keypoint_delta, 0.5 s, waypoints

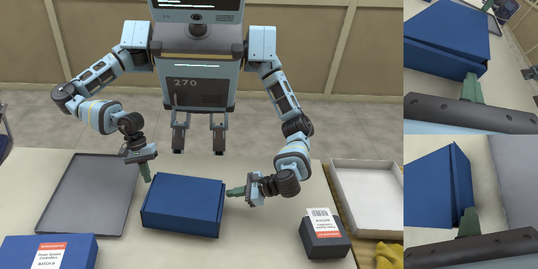R -183 851 819, 25 88 -41, -96 29 5, 0. L 111 869 770, -83 51 24, 17 -17 97, 0. Base. Camera 934, 1 62 79, 100 -1 0

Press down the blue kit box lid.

R567443470547511531399530551 L505500499500499501500499500 B500500500
